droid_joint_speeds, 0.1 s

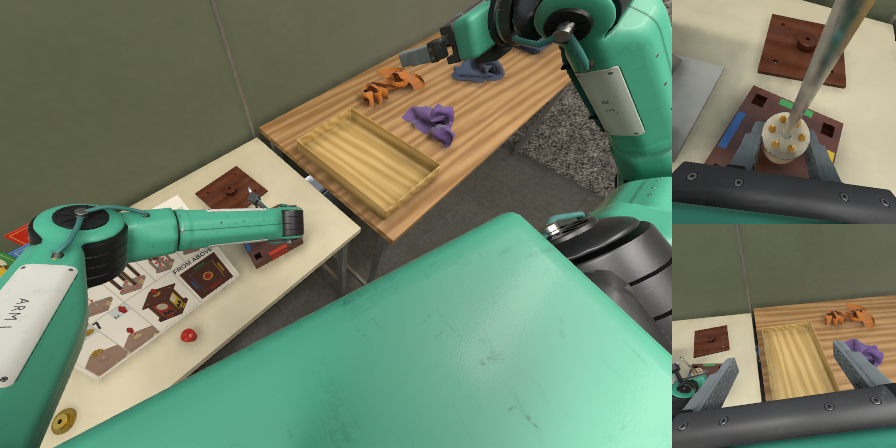R joints 16 71 22 142 -115 89 27, 469 -400 593, 85 0 -53, 14 -97 22, 110. L joints 72 -4 -122 74 -145 78 126, 626 -46 97, 67 26 -70, 35 -94 -1, 45. Torso joints 783. Base. Camera 117 -35 800, 47 -25 -84, -46 -89 0

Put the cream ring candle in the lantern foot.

[0.01, 0.01, -0.01, 0.00, 0.01, 0.00, 0.01, 0.00, -0.21, -0.11, -0.15, -0.34, -0.07, -0.20, 0.06, 0.68, -0.002, 0.000, 0.000, 0.00]
